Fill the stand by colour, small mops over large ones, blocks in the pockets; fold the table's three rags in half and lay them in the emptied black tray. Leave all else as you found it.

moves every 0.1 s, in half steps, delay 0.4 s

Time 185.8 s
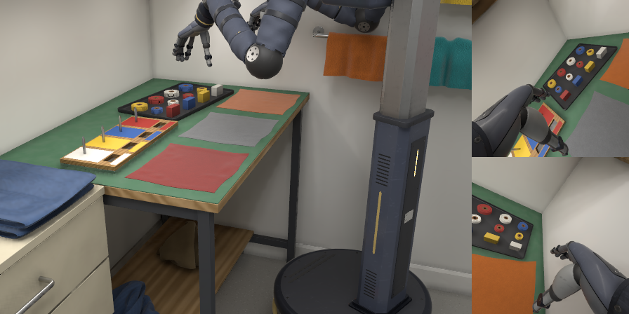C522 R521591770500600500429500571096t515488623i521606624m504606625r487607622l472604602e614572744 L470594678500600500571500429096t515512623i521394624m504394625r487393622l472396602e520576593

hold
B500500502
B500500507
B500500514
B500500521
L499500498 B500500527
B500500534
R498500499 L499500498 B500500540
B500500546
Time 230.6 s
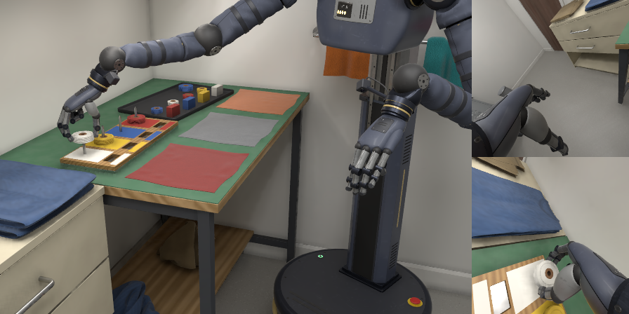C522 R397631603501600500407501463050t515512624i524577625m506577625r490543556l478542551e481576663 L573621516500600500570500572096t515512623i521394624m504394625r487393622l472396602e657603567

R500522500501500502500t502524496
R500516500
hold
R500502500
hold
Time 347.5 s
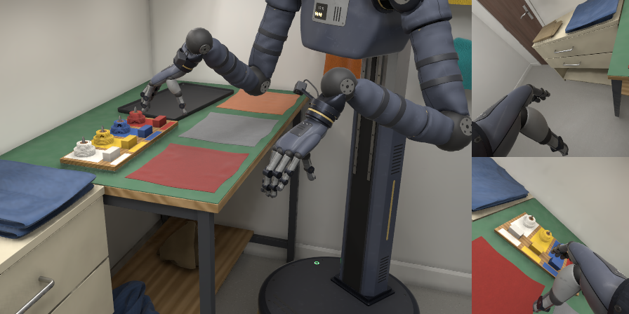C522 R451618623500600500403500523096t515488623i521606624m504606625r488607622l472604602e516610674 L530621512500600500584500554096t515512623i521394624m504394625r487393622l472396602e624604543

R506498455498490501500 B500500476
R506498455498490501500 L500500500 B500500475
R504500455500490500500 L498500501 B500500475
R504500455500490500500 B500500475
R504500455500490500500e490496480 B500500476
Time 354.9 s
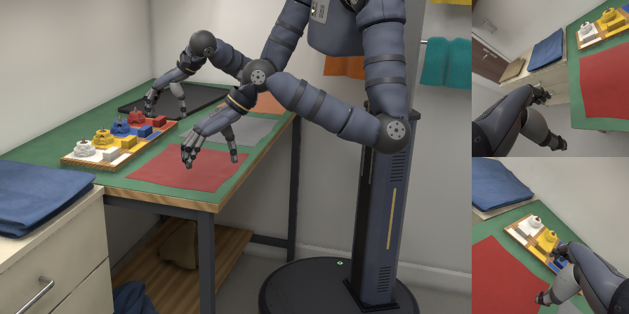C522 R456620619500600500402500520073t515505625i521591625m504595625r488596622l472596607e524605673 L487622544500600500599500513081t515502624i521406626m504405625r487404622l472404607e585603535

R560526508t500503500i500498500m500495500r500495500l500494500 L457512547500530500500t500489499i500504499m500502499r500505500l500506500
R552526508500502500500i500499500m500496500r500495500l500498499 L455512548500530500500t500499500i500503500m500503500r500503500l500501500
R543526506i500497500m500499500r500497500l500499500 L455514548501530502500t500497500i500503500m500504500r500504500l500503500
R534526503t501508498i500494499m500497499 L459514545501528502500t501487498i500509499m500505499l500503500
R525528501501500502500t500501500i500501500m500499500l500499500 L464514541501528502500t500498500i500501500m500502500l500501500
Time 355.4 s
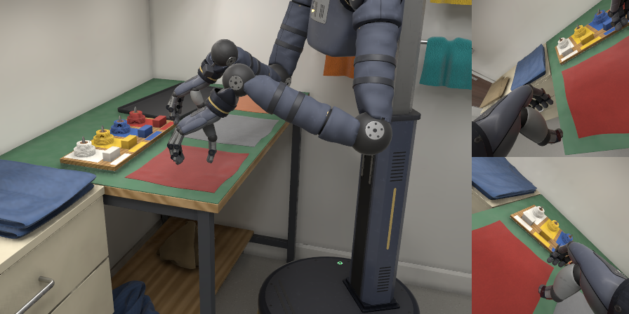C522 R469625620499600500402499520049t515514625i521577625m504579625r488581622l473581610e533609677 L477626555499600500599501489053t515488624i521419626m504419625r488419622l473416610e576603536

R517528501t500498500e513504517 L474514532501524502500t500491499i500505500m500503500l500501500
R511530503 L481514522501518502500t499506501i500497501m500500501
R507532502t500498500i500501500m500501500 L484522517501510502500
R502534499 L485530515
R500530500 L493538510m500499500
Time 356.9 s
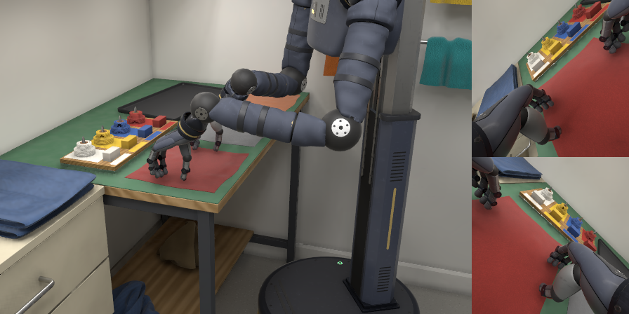C522 R480645621498600500402498521045t515517624i521577625m504577625r488578622l473579609e546612685 L463644572498600500590502456044t515483624i521424626m504423625r488423622l472420610e561603542

hold
Lt501501500
hold
Rt500502500i500497500m500497500r500497500l500497500 Lt501500500i500501500r500503500l500502500
Rt501510499i500495499r500494500l500494500 Lt501492499i500505499m500502499r500507500l500507500
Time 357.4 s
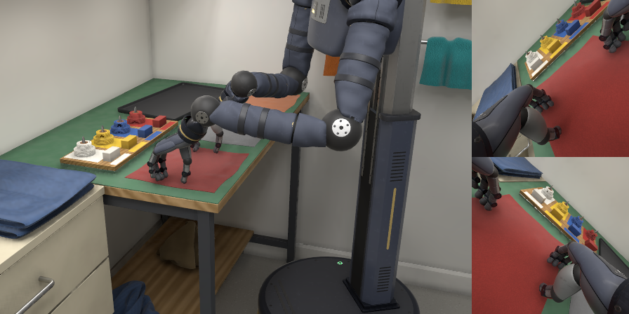C522 R480646621498600500402498521045t515517624i521577625m504577625r488578622l473579609e546612685 L463646572498600500590502456044t514483624i521424626m504423625r488423622l472420610e561604542

Rt502521496i500489498m500495499 Lt501484497i500509498m500504499r500506500
Rt503528493i500487497m500493498r500495499l500496500 Lt502478496i500511498m500506499
Rt502522494i500489498m500493498r500496500l500496500 Lt502479495i500511498m500506499r500502500l500503500
Rt500508498m500494499r500494500l500495500 Lt501486496i500510498m500507499r500504500l500504500
Rt499497502i500499501m500496500r500494500l500494500 Lt499516504i500493502m500499502r500498500l500498500
Rt499494504i500502502m500498501l500496500 Lt498518506i500492503m500500502r500499500l500499500
Rt499489504i500505502m500501501r499501500l500501500 Lt499516504i500491502m500499502
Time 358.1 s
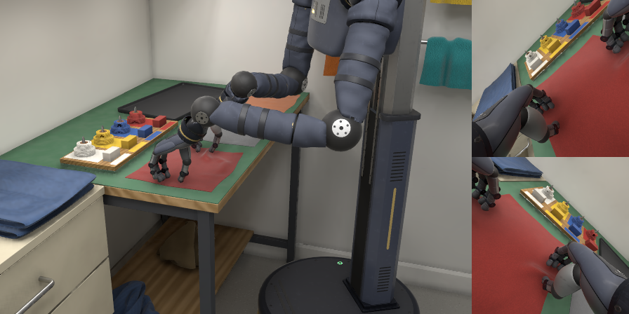C522 R480646621498600500402498521019t516535621i521566623m504572624r488572622l473573609e546612685 L463646572498600500590502456025t516469622i521432624m504427624r488429622l472427610e561604542

Rt499486504i500507502m500503502r499504500l500504500 Li500494501
Ri500505501m500501501r500502500l500502500 Lt500499500i500501500m500501500r500507500l500507499
Rt499491502i500503501 Lt500493499i500506499m500501499
Rt499492502 Lt501487497i500509498m500503499
Rt499492502 Lt501483496i500510498m500504499
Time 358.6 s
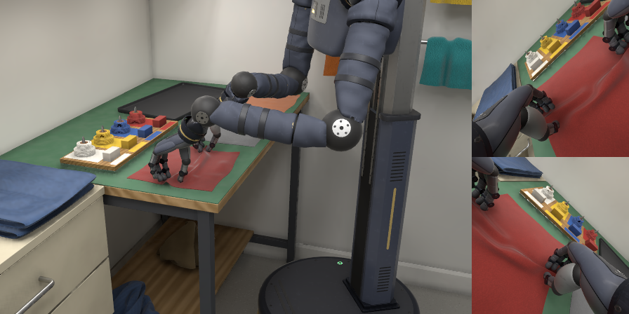C522 R480646621498600500402498521014t516536622i521563624m504567624r487566622l472568609e546612685 L463646572498600500590502456027t515473624i521431625m504431626r488430622l472428610e561604542

Rt500500501i500498499m500499500r500495500l500495500 Lt502479492i499512496m500506498r500501500l500501500
Rt501511497i500493498m500497499 Lt502482493i499510497m500506498r500502500l500502500
Rt502521493i500488497m500494498l500496500 Lt501492497i500506498r500503500l500503500
Rt500497501i500500501m500498501r500502500l500501500 Lt500497500i500504500m500501501
Rt500497502i500503501m500500501r500498500l500498500 Lt500501501i500502500m500500501r500502500l501502500
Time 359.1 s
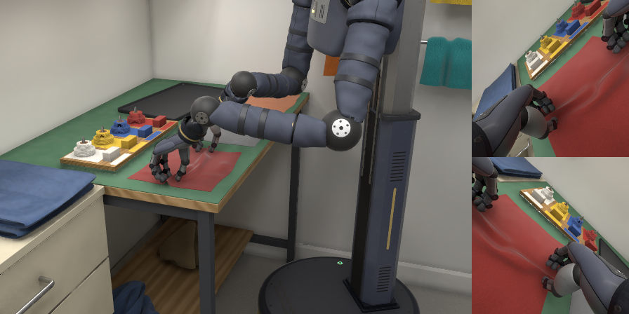C522 R480646621498600500402498521023t515530624i521567626m504567625r488567622l472569609e546612685 L463646572498600500590502456011t516462622i521438624m504433625r488437622l472434609e561604542

Rt500503500i500499500m500498500r500497500l500497500 Li500503500m500501501r500502500l501502500
Rt501516494i500492497m500495498r500496500 Lt500501501r500503500l500503500
Rt502519492i500489497m500494498r500497500l501497500 Lt500498500i500504499m500502500
Rt503526486i499484494m500491497 Lt502485493i500510496m500505498r500502500
Rt504529483i499483493m500491497r500498500 Lt504472483i499518492m500509496l500501500
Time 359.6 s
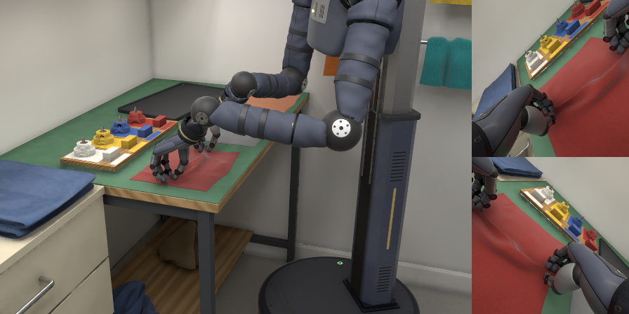C522 R480646621498600500402498521010t516537623i521562625m504563625r488564622l472565609e546612685 L463646572498600500590502456001t516456620i521441624m504438624r488440622l472438609e562604542

Rt504529482i499482492l500499500 Lt504470482i499520491m500509496r500501500
Rt504530482i499481492m501490496r500498500l500498500 Ll500501500
Rr500498500 Li500521491m501509497r500501500l500501500
Ri498480492m501489496r500498500l500498500 Lt505470482i500522491r500502500l500502500
Rt504531481i499479491r500498500l500498500 Lm501510496
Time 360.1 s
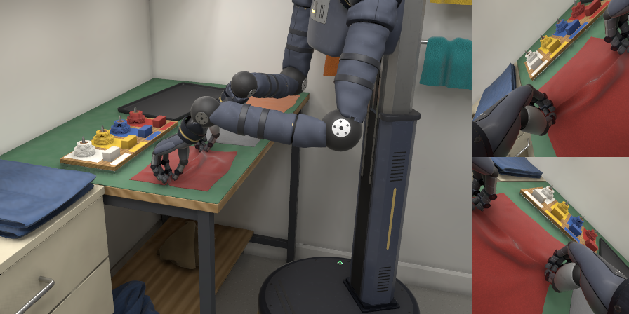C522 R480646621498600500402498521000t516545621i521558624m504560624r488558622l473560609e546612685 L463646572498600500590502456000t516455621i520442624m504441623r488443622l472441609e562604542

Lt504471482i495522490r500502500l501502500
Rm500489495 Lm500507497r500502500l501502500
hold
Lt504471482i494522490
R500496500 L500496500m501508497
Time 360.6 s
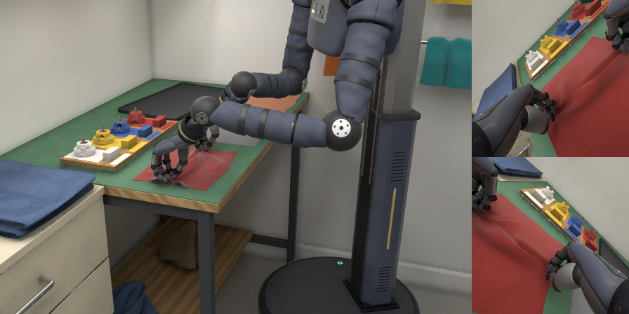C522 R480646621498600500402498521000t514546621i516559624m505559624r488556622l473558609e546612685 L463646571498600500590502457000t517452620i526443625m504445623r488445622l472443609e561604542

R500488500 L499488498
R498482501 L499482498t505471481i496524489r500501500l500501500
R500478500 L500476500
R500476500 L500476500r500501500
R500476500 L498476501t505470481m500509497l500501500
R500480500e489498499 L498478501
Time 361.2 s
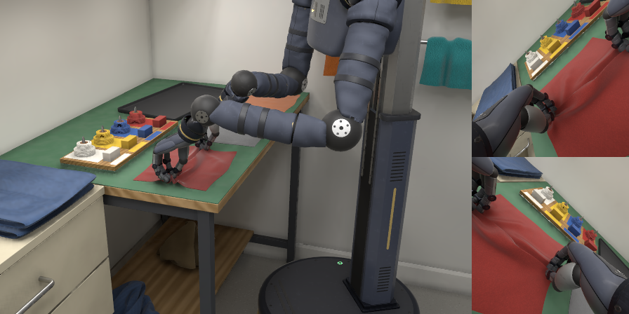C522 R480645621498600500402498521000t514546621i516559624m504559624r488555622l473557609e546612685 L463645571498600500590502456000t516451620i523442625m504445623r488447622l473445609e561604542

R500480500 L500480500i498525489
R500482500 L500482500m502509496r500501500
R500486500 L500484500
R500492500 Lt506469480i498526488r500501500l500501500
hold
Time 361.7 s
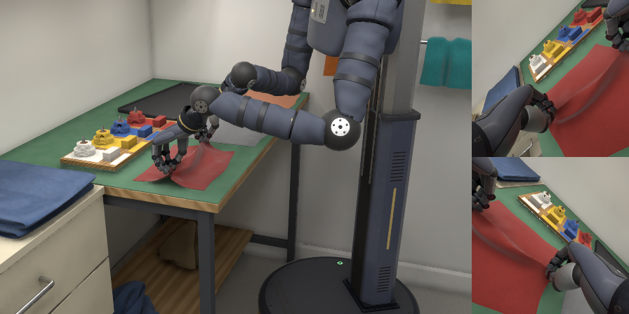C522 R480639621498600500402498521000t514546621i516559624m504559624r488555622l473557609e545612684 L463639572498600500590502456000t515451620i521442625m503446624r488448622l473446609e561603541

L500500500
Lm500510495
hold
hold
hold
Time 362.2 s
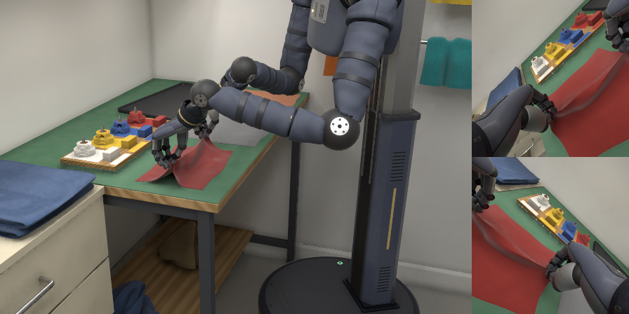C522 R480636621498600500402498521000t514546621i516559624m504559624r488555622l473557609e544612684 L463636572498600500590502456000t516451621i523442626m505445624r488449622l473447609e560602540

Lr500501500
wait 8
R500498500 L500498500
R500490500 L500490500
R500480500 L500480500501500502500
R500470500501500502500 L500470500
R500464500501500504500 L502464499501500502500
R502458499501500504500 L502458501501500504500
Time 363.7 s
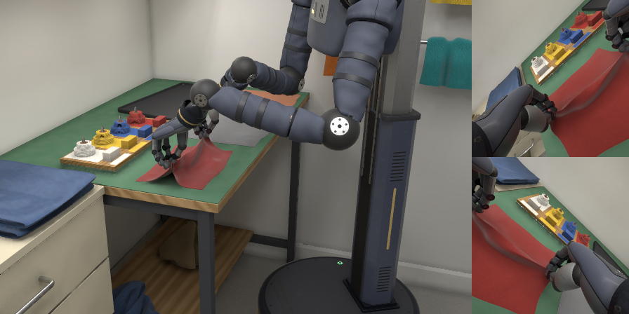C522 R480636621498600501402498521000t514546621i516559624m504559624r488555622l473557609e544612684 L463636572498600500590502456000t516451621i523442626m503446624r488450622l473447609e560602540

R502456499503500503500 L501456502503500503500
R501456502 L499456502503500503500e492498500
R497456505501500504500 L497456503501500504500
R494458508502500506500 L494458510502500506500
R493460512502500508500e478494504 L494460514502500508500
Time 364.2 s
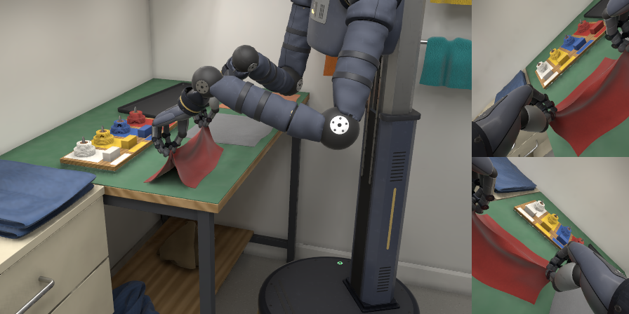C522 R480627621495600501402495521000t514546621i516559624m504559624r488555622l473557609e542612682 L463627572496600501590504456000t516451621i523442626m503446624r488450622l473447609e559601538

R490462517502500508500 L490462517502500508500
R489466520504500507500 L487464520502500508500
R489472520504500507500 L489472520502500508500
R490476517502500508500 L490478515502500508500
R493482512502500506500 L493482512502502506500
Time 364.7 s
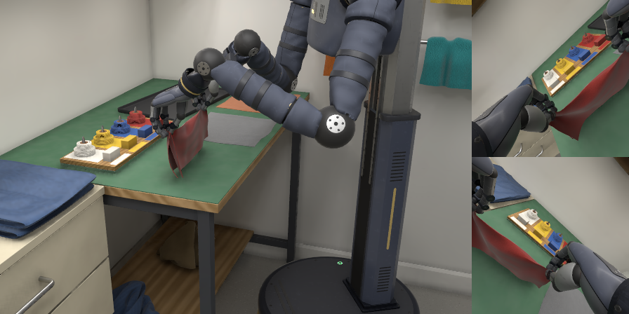C522 R478614624490599503403489521000t514546621i516559624m504559624r488555622l473557609e537610681 L461614574490599503589511457000t516451621i523442626m503446624r488450622l473447609e556600539

R494488508501500504500 L494486510503500503500
hold
R499498502 L498498501501500502500
hold
L502500499
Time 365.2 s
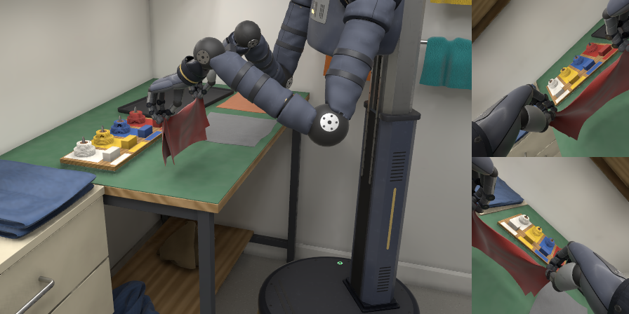C522 R476608628484599505404483520000t514546621i516559624m504559624r488555622l473557609e534610682 L459608578484599505588516456000t516451621i523442626m503446624r488450622l473447609e554600540

hold
hold
hold
hold
hold
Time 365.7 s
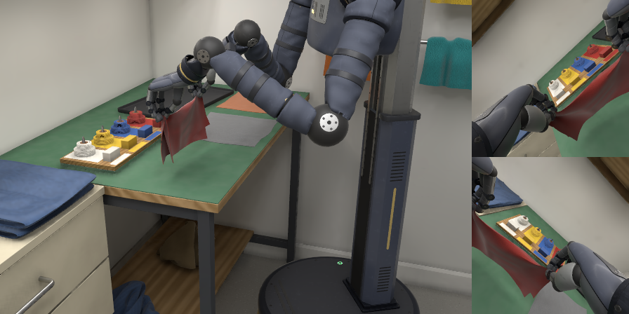C522 R475608629484599505404483520000t514546621i516559624m504559624r488555622l473557609e534609683 L458608579483598506588517457000t516451621i523442626m503446624r488450622l473447609e553600541

hold
hold
hold
hold
hold
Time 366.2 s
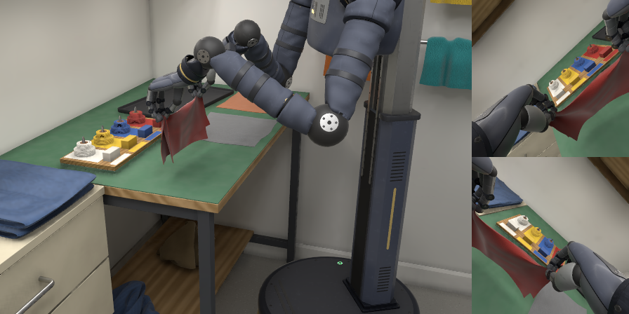C522 R475608629484599505404483520000t514546621i516559624m504559624r488555622l473557609e534609683 L458608579483598506588517457000t516451621i523442626m503446624r488450622l473447609e554600540

hold
hold
hold
hold
hold
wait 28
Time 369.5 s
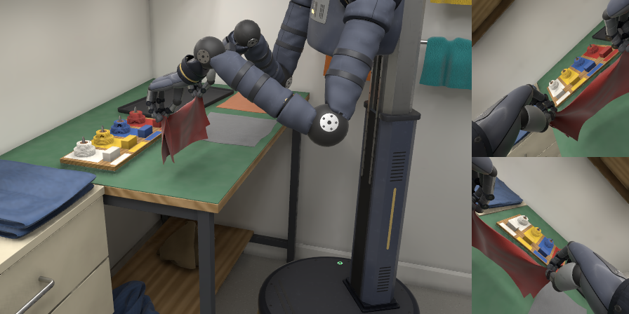C522 R475608629484599505404483520000t514546621i516559624m504559624r488555622l473557609e534609683 L458608579483598506588517457000t516451621i523442626m503446624r488450622l473447609e554600540

hold
hold
hold
hold
B500500497
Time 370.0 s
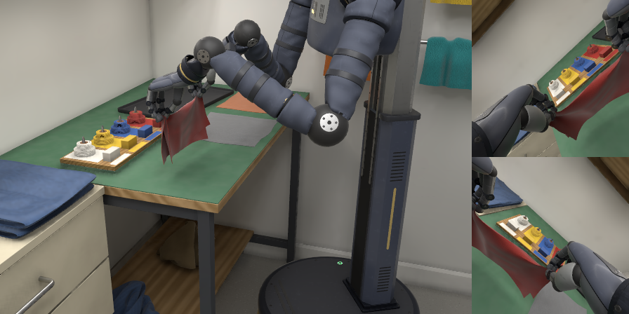C522 R475608629484599505404483520000t514546621i516559624m504559624r488555622l473557609e534609683 L458608579483598506588517457000t516451621i523442626m503446624r488450622l473447609e554600540

B500500488
B500500477
L499500504 B500500465
B500500455
B500500446
R501498502 B500500438
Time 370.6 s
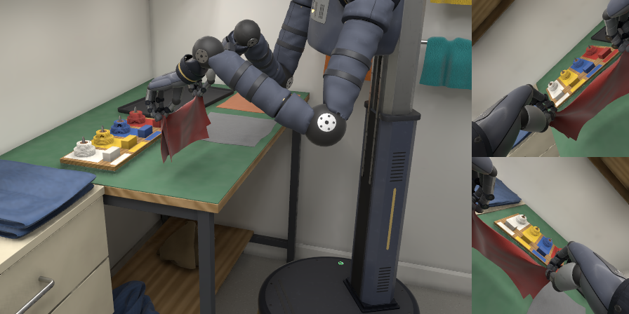C522 R475608631484599506404483523000t514546621i516559624m504559624r488555622l473557609e535609683 L457608581483598506587518455000t516451621i523442626m503446624r488450622l473447609e552600541

L501498502 B500500431
R501500502 B500500427
Rl500499500 B500500424
R501500502 B500500422
Rm501489496 L500500500 B500500422
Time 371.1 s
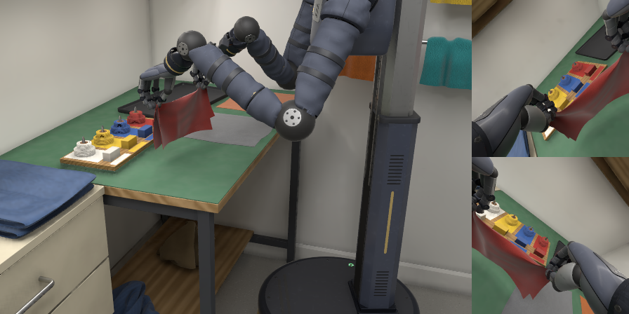C522 R477608653485599509410483541000t514546621i516559624m504559624r488555622l473557609e544609692 L449608608485598509577517439000t516451621i523442626m503446624r488450622l473447609e536600549

Ri504478491r500499500 B500500424
B500500428
Rt507531481m501489495 B500500434
Rt507532480 B500500441
Ri504478490 B500500449
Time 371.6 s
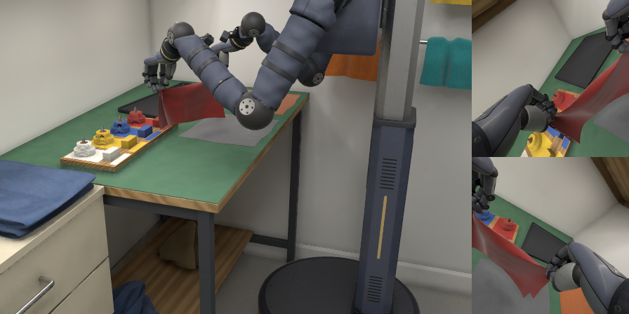C522 R487608684488599513426483565000t514546621i516559624m504558624r488555622l472556609e563609702 L448608649488598513556517419000t516451621i523443626m503446624r488450622l473447609e514600567

B500500458
R499500498m500488495 L499500498 B500500469
Ri501477490r500499500l500499500 B500500480
L499500496
R499500496t505532480i500476490l500499500
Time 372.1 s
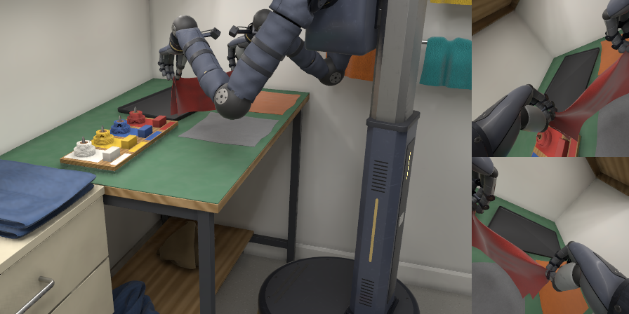C522 R502608707492599515443483581000t516546621i519559625m504557624r488554622l472556609e582609706 L456608682492598515535517408000t516451621i523443626m503446624r488450622l473447609e499600589

Rr500499500l500499500
hold
Rt505532480i499475489r500499500l500499500 L500500500
Rm501492496
hold
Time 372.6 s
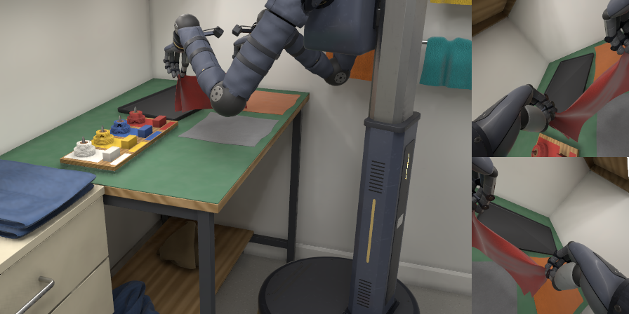C522 R505608709492599515446483583000t516547621i520559625m503553623r488553622l472555609e584609706 L457608687492598516532517407000t516451621i523443626m503446624r488450622l473447609e497600592

hold
hold
hold
hold
hold
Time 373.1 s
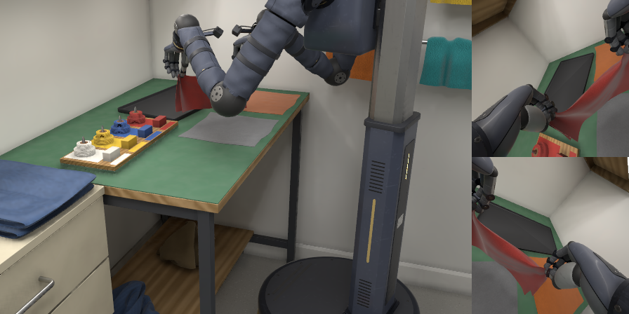C522 R505608709492599515446483583000t517549621i523560626m503552623r488552622l472554609e584609706 L457608686492598516532517407000t516451621i523443626m503446624r488450622l473447609e498600592

hold
hold
hold
hold
hold
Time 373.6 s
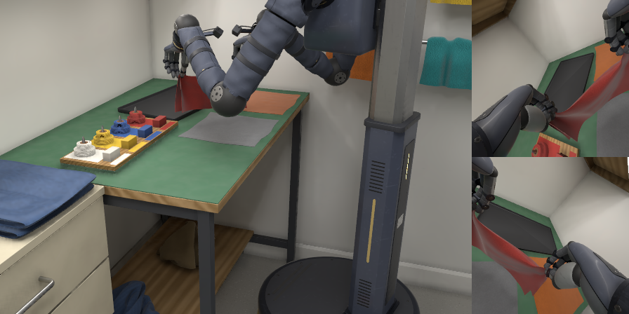C522 R505608709492599515446483583000t517549621i523560626m503552623r488552622l472554609e584609706 L457608686492598516532517407000t516451621i523443626m503446624r488450622l473447609e498600592

hold
hold
hold
hold
hold
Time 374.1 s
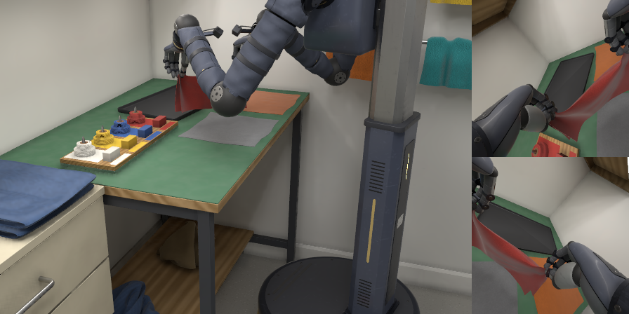C522 R505608709492599515446483583000t517549621i523560626m503552623r488552622l472554609e584609706 L457608686492598516532517407000t516451621i523443626m503446624r488450622l473447609e498600592

hold
hold
hold
hold
hold
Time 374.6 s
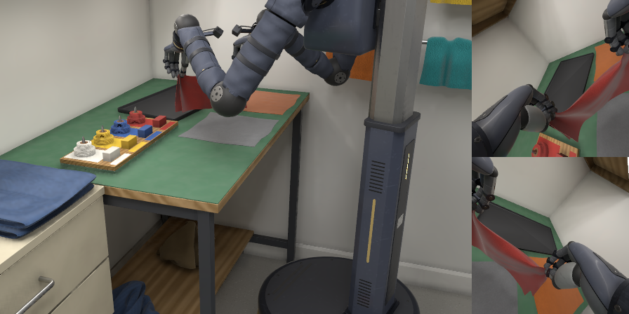C522 R505608709492599515446483583000t517549621i523560626m503552623r488552622l472554609e584609706 L457608686492598516532517407000t516451621i523443626m503446624r488450622l473447609e498600592

hold
hold
hold
hold
hold
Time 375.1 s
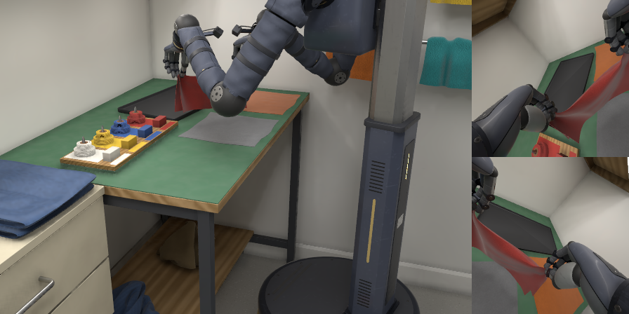C522 R505608709492599515446483583000t517549621i523560626m503552623r488552622l472554609e584609706 L457608686492598516532517407000t516451621i523443626m503446624r488450622l473447609e498600592

hold
hold
hold
hold
hold
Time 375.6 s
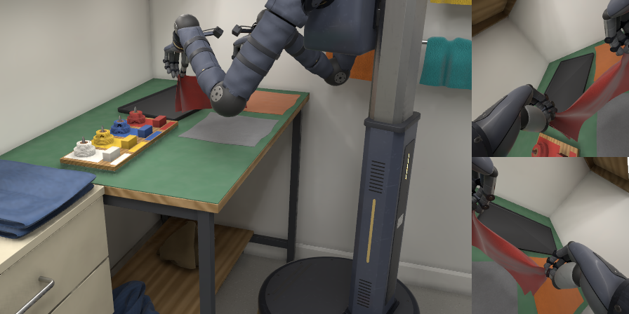C522 R505608709492599515446483583000t517549621i523560626m503552623r488552622l472554609e584609706 L457608686492598516532517407000t516451621i523443626m503446624r488450622l473447609e498600592

hold
hold
hold
hold
hold
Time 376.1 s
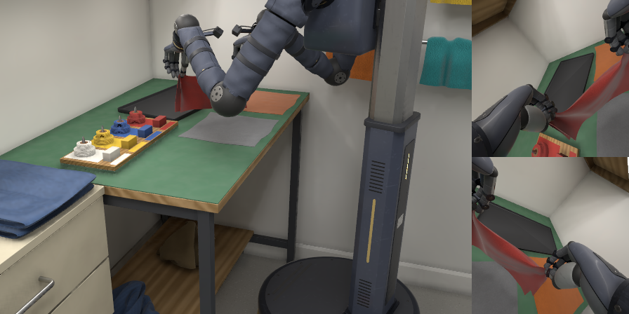C522 R505608709492599515446483583000t517549621i523560626m503552623r488552622l472554609e584609706 L457608686492598516532517407000t516451621i523443626m503446624r488450622l473447609e498600592

hold
hold
hold
hold
hold
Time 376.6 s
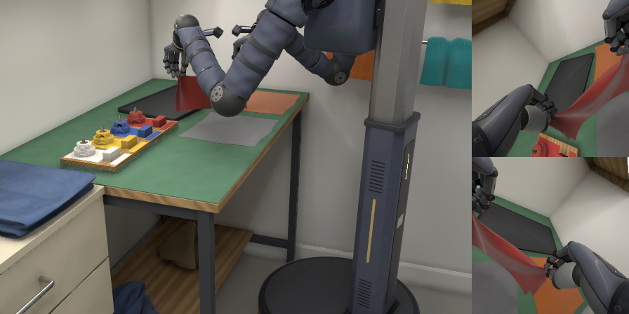C522 R505608709492599515446483583000t517549621i523560626m503552623r488552622l472554609e584609706 L457608686492598516532517407000t516451621i523443626m503446624r488450622l473447609e498600592

hold
hold
hold
hold
hold
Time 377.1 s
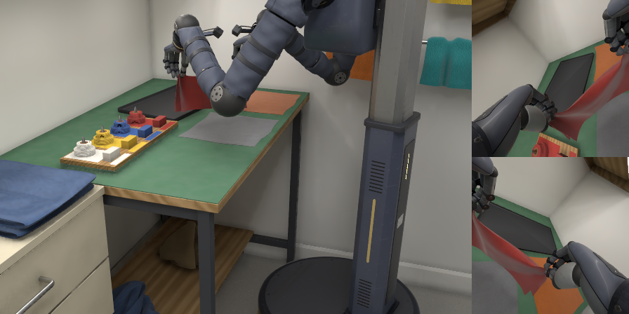C522 R505608709492599515446483583000t517549621i523560626m503552623r488552622l472554609e584609706 L457608686492598516532517407000t516451621i523443626m503446624r488450622l473447609e498600592

hold
hold
hold
hold
hold
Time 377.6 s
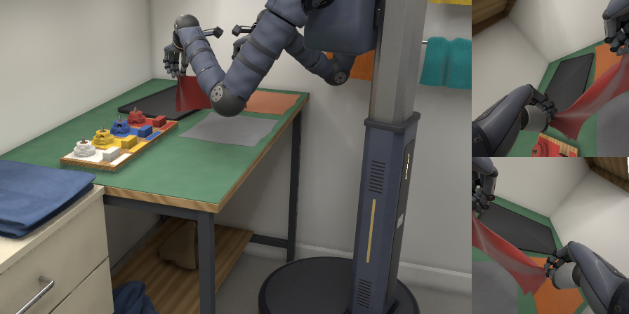C522 R505608709492599515446483583000t517549621i523560626m503552623r488552622l472554609e584609706 L457608686492598516532517407000t516451621i523443626m503446624r488450622l473447609e498600592

hold
hold
hold
hold
hold
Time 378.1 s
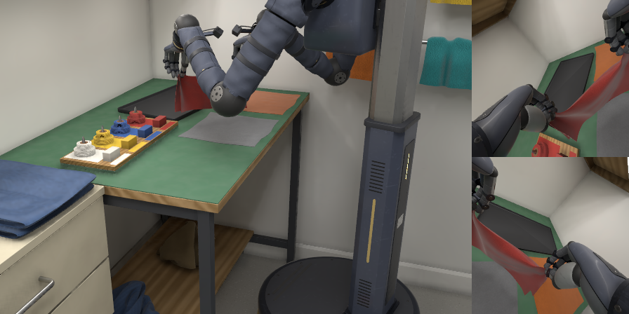C522 R505608709492599515446483583000t517549621i523560626m503552623r488552622l472554609e584609706 L457608686492598516532517407000t516451621i523443626m503446624r488450622l473447609e498600592

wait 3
R492500508501498502500 L495500504501498502500
R484500517502496501500 L488498510502496501500
R478500525502494501500 L483498513502494501500
R475502528503492503500 L479500514503492503500
R469502531503492503500 L478500519503492503500
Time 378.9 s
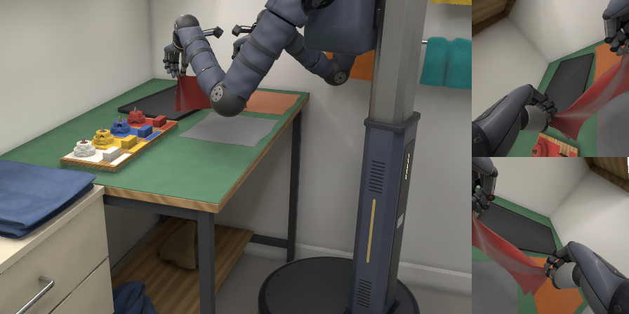C522 R505608709492599515446483583000t517549621i523560626m503552623r488552622l472554609e584609706 L457608686492598516532517407000t516451621i523443626m503446624r488450622l473447609e498600592

R466500534503490503500 L474498520503490503500
R461500540504488505500 L471498523504488505500
R459502545504488505500 L470498525505488505500
R453502547505488505500e490482546 L468498528505488505500
R450500550505486505500e487472566 L464498527505486505500
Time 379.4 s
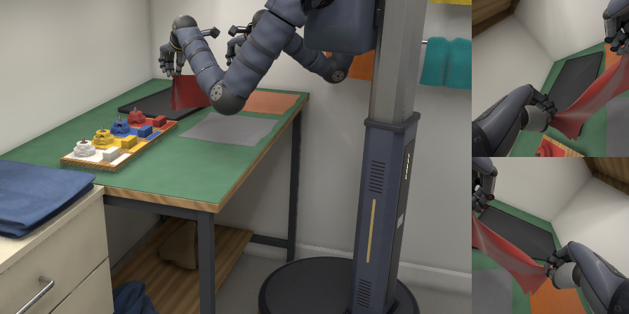C522 R498608716489598517442480579000t517549621i523560626m503552623r488552622l472554609e583608710 L452608690489598518537520409000t516451621i523443626m503446624r488450622l473447609e497600595

R450500550504486507500e488472560 L464500529505486505500
R450500551504486507500 L465500531504486507500
R450500550505486505500 L465498531504486507500e491490527
R448498550506486507500 L464498529506486507500e482482518
R447500548504486507500 L464500529505486505500e477480515
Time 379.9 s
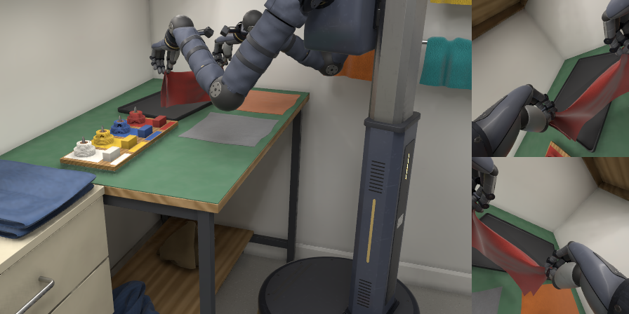C522 R485609730483597520433474570000t517549621i523560626m503552623r488552622l472554609e580602724 L443607698483596520547526416000t516451621i523443626m503446624r488450622l473448609e496599605

R447500548504486507500 L467502530505484505500e478480517
R448500550506486507500 L467500532506484507500e478480519
R448500550505486505500 L467500532506486507500e479478522
R447500548505486505500 L467500532505486505500e482478524
R447498548506486507500 L465500531505486505500e483478528
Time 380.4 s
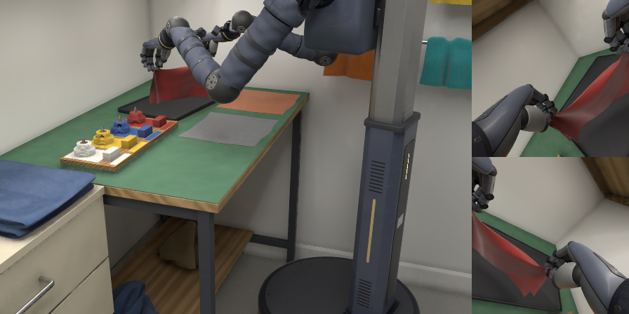C522 R470609743476595521426468559000t517549621i523559626m503552623r488552622l472554609e576596732 L433607706476595522557532424000t516451621i523443626m503446624r488450622l473448609e492595611

R447498546506484507500 L465500531506486507500e493482535
R447498546504486507500 L467500532506486507500
R450500543504486505500 L471500531505488505500
R455500538505488505500 L475502528504488505500
R457498533505490505500 L476500525504488505500
